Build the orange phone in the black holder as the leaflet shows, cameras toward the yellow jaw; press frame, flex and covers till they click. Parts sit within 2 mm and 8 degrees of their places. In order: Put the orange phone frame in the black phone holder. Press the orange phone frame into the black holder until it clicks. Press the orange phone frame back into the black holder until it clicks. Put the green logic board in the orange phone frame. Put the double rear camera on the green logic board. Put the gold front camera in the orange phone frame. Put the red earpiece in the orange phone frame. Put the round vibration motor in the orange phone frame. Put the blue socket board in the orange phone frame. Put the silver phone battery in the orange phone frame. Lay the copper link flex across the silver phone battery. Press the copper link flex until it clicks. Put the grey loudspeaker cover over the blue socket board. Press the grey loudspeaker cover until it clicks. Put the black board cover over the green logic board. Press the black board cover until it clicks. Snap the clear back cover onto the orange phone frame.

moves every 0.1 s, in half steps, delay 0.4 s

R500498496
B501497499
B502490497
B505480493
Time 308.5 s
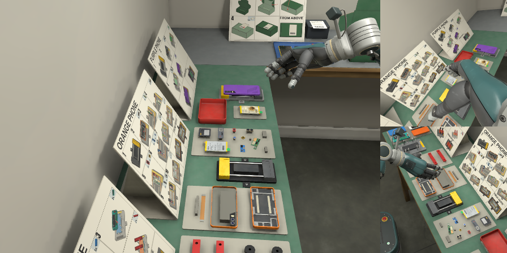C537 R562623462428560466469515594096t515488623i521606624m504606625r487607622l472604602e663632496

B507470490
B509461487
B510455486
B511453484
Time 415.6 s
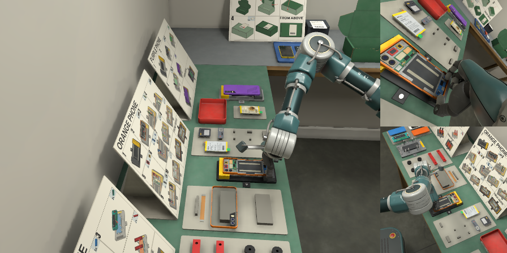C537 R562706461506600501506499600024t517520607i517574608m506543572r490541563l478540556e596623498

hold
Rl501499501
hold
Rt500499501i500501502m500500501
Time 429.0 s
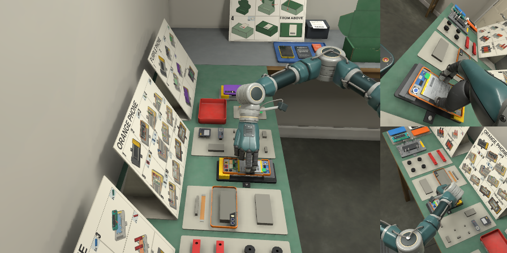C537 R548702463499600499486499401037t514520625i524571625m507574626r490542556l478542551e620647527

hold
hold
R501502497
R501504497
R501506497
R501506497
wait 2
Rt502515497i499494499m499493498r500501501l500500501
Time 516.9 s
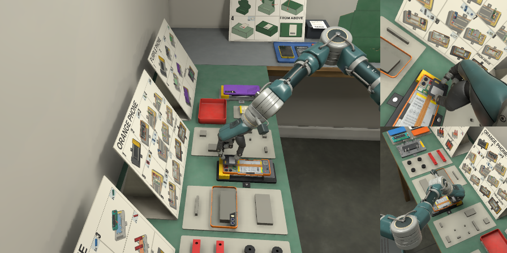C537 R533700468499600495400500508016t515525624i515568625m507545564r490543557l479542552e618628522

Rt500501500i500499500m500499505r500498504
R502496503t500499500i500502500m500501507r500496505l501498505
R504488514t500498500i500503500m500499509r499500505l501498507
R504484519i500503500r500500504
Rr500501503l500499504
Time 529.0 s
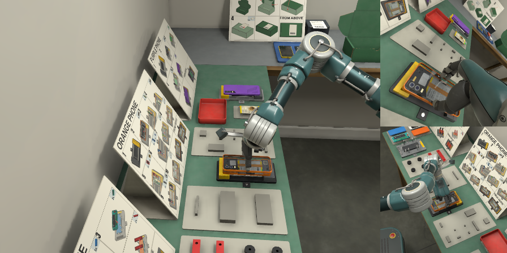C537 R546700464499600500509500600057t515512624i524583625m506585625r490543556l478541551e595622496

hold
R501502497
hold
hold
R501502497
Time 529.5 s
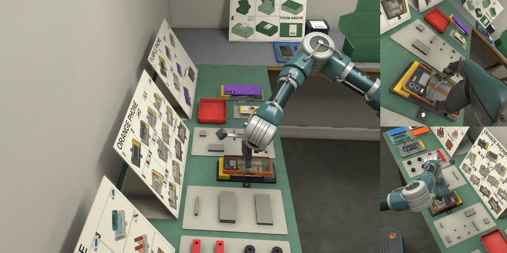C537 R546700464499600500509500600057t515512624i524583625m506585625r490543556l478541551e594622496

R501506497
R501506497
R502506499
R501508497
R501510497
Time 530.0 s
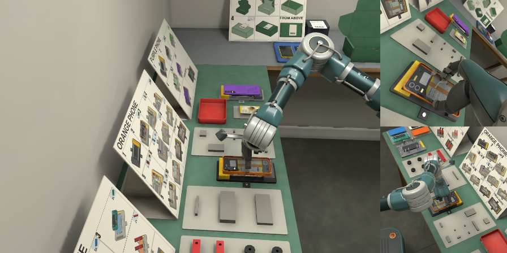C537 R546701464499600500509500600057t515512624i524583625m506585625r490543556l478541551e594623496

R501514497
R501520497
R502524496
R502528496
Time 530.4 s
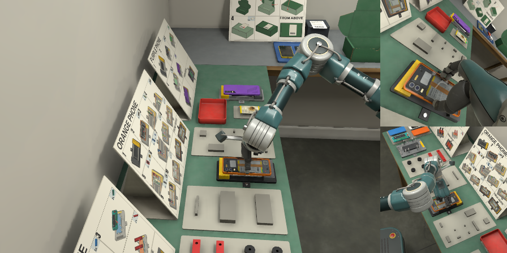C537 R546702464499600500509500600057t514512624i524583625m506585625r490543556l478541551e594623496

Rt502513499i499494500m500493500
R503526498t502514499i499493500
hold
hold
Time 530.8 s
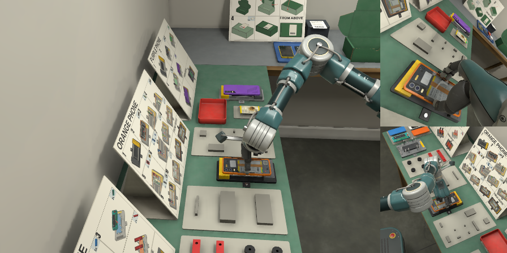C537 R546703464499600501509500600057t514512624i524583625m506585625r490543556l478541551e593624496

R501514497t502512499i500495500m500494500r500500501l500500501
R501504497500500500500t501502501i500502501m500501501r500499502
R501502497t501490501i500511501m500508501r500498505l501498505
R501500497t501485500i500514500m500511500r500498508l501498507
R502498499t501483500i500514499m500512500r500498507
R502492496t502482499i500506499m500505500
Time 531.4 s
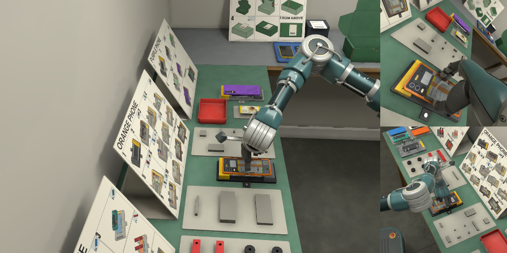C537 R546703464499600501509500600057t514512624i524583625m506585625r490543556l478541551e593624496

R502476496t501491499i500501500m500501500r500500502l500500502e505482497
R502462496t500500499i500499500
R505464492505494504500t500504500r500500501
R506472487511486510500
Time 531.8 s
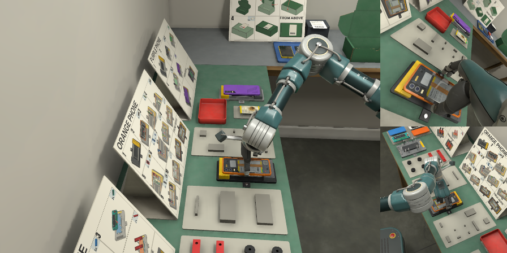C537 R545703465499600500509500600083t515499625i524597626m506597625r490540564l479539558e594624496

R507474480518476515500
R508466474524470516500
R511462471529464518500
R512460470532462518500
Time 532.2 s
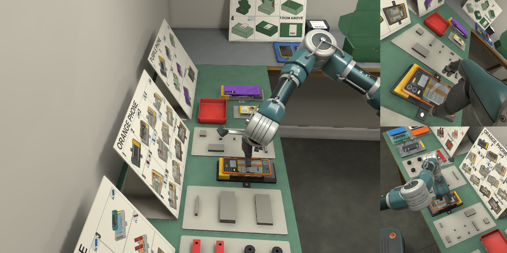C537 R546696464497600502507498600085t515496624i524596626m506597625r490540566l479539559e595620496

R512460470533462517500
R509460469535464516500e502460452
R509460469537466515500e502460445
R511460468539466512500
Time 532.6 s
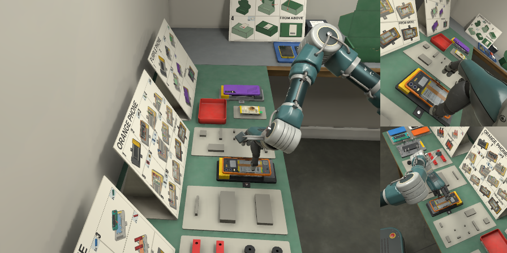C537 R547690460483597517486481597084t515497624i524596626m506596625r490540566l479539559e596614491

R512460470541468511500
R511462471540468509500
R509466472539472507500
R509470476536476506500
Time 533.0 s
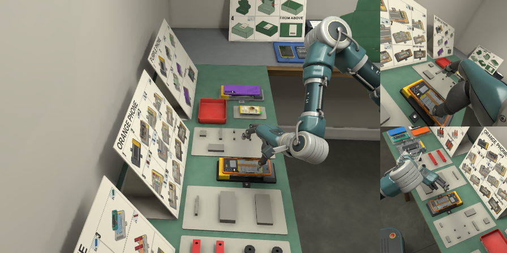C537 R548681455466588533467456583084t515497624i524596626m506596625r490540566l479539559e597605482

R507476480528482504500
R505484488520488502500e499496482
R503492494e496504498
R502498496
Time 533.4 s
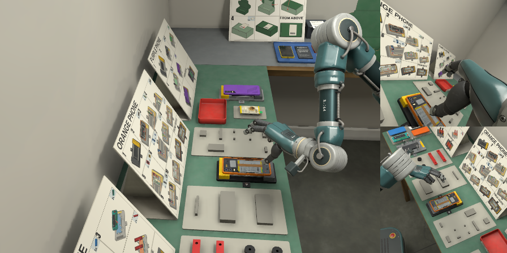C537 R550674450452574547455433559084t515497624i524596626m506596625r490540566l479539559e598599471

R501498497501500502500
hold
hold
hold
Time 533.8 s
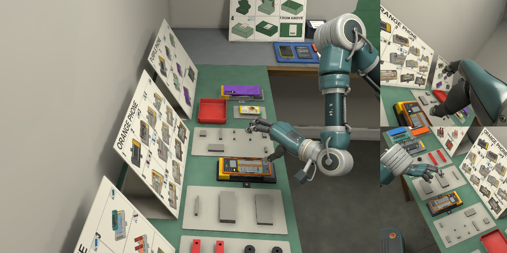C537 R550671448447568552452426548084t515497624i524596626m506596625r490540566l479539559e598597467

hold
hold
hold
hold
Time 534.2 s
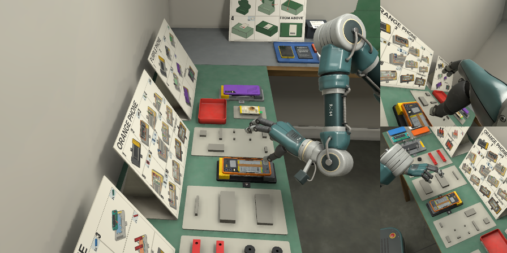C537 R550670448447567552452426547084t515497624i524596626m506596625r490540566l479539559e598598467

hold
hold
hold
hold
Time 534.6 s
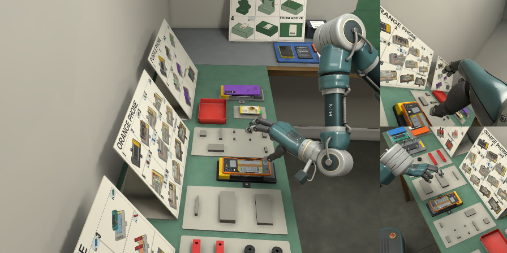C537 R550670448447567552453426547084t515497624i524596626m506596625r490540566l479539559e598598467

hold
hold
hold
hold
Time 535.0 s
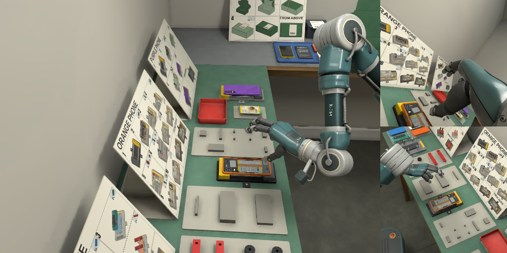C537 R550670448447567552453426547084t515497624i524596626m506596625r490540566l479539559e598598467

done
